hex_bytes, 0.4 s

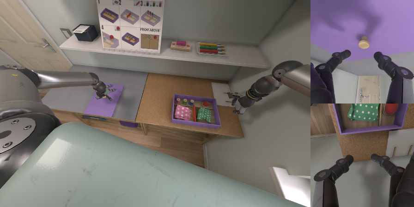R 503 569 332, 8 99 9, 15 -11 98, 34, tips 0 -27 145, 23 101 131, 0 25 146, -23 102 129. L -443 716 544, -34 86 38, -68 5 -73, 46, tips 0 33 145, 23 -102 129, 0 -31 147, -23 -102 129. Base. Head 19 57. Camera 798, 0 84 54, 100 0 0

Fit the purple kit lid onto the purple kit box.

800800800800800800BA0800800800800800800800800800800800800834824953800800800A25800800800800800800800800800800800800800800800800800
